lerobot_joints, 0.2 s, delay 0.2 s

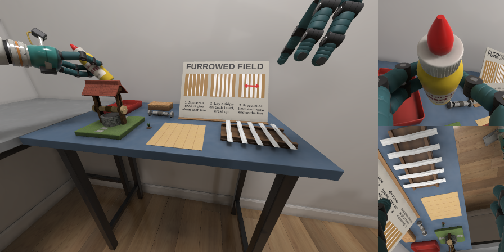R joints 84 84 -39 121 104 -88 -94, 436 -223 1010, 13 23 -96, -90 44 -1, 126, tips 0 -75 146, 12 74 147, -12 74 147. L joints 105 76 -111 75 -130 -35 -15, 715 279 993, 71 -69 -17, -58 -70 41, 36, tips 0 26 145, 12 -26 146, -12 -28 146. Torso joints 424. Base. Head -5 25. Camera 194 -8 989, 90 -8 -42, -9 -100 0
{"right_j1.pos": 83.8, "right_j2.pos": 84.4, "right_j3.pos": -39.1, "right_j4.pos": 121.2, "right_j5.pos": 104.5, "right_j6.pos": -88.3, "right_j7.pos": -93.7, "right_grip.pos": 100, "right_thumb_x.pos": 0.0, "right_thumb_y.pos": -74.9, "right_thumb_z.pos": 145.6, "right_index_x.pos": 11.5, "right_index_y.pos": 73.7, "right_index_z.pos": 146.7, "right_middle_x.pos": -11.5, "right_middle_y.pos": 73.7, "right_middle_z.pos": 146.7, "left_j1.pos": 105.3, "left_j2.pos": 76.3, "left_j3.pos": -110.9, "left_j4.pos": 75.1, "left_j5.pos": -129.8, "left_j6.pos": -34.9, "left_j7.pos": -15.1, "left_grip.pos": 29, "left_thumb_x.pos": 0.0, "left_thumb_y.pos": 26.5, "left_thumb_z.pos": 144.9, "left_index_x.pos": 11.5, "left_index_y.pos": -25.8, "left_index_z.pos": 146.3, "left_middle_x.pos": -11.5, "left_middle_y.pos": -27.9, "left_middle_z.pos": 146.4, "t1.pos": 423.7, "forward.pos": 0.0, "left.pos": 0.0, "turn_left.pos": 0.0, "pan.pos": -5.3, "tilt.pos": 24.8}

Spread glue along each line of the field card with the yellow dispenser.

{"right_j1.pos": 83.8, "right_j2.pos": 84.4, "right_j3.pos": -39.1, "right_j4.pos": 121.2, "right_j5.pos": 104.5, "right_j6.pos": -88.3, "right_j7.pos": -93.7, "right_grip.pos": 100, "right_thumb_x.pos": 0.0, "right_thumb_y.pos": -74.9, "right_thumb_z.pos": 145.6, "right_index_x.pos": 11.5, "right_index_y.pos": 73.6, "right_index_z.pos": 146.8, "right_middle_x.pos": -11.5, "right_middle_y.pos": 73.6, "right_middle_z.pos": 146.8, "left_j1.pos": 112.0, "left_j2.pos": 72.4, "left_j3.pos": -126.1, "left_j4.pos": 67.1, "left_j5.pos": -154.5, "left_j6.pos": -38.9, "left_j7.pos": -14.6, "left_grip.pos": 17, "left_thumb_x.pos": 0.0, "left_thumb_y.pos": 14.7, "left_thumb_z.pos": 141.5, "left_index_x.pos": 11.5, "left_index_y.pos": -17.9, "left_index_z.pos": 144.4, "left_middle_x.pos": -11.5, "left_middle_y.pos": -17.7, "left_middle_z.pos": 144.4, "t1.pos": 423.8, "forward.pos": -0.3, "left.pos": -0.1, "turn_left.pos": 0.0, "pan.pos": -5.2, "tilt.pos": 24.8}
